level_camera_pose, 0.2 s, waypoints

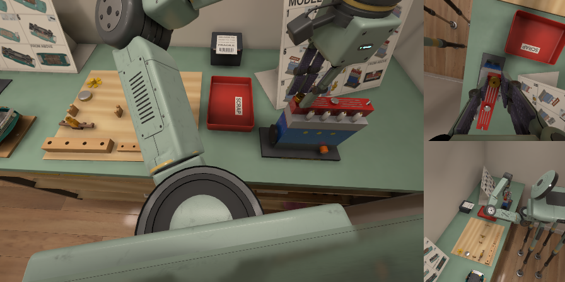R 184 246 245, 0 100 0, -17 0 98, 26. Base. Head -8 61. Camera 449, 0 88 48, 100 0 0
R546562311500600500483500598026 B500500500 E500500

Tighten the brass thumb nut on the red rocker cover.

R546562311500600500467500594035
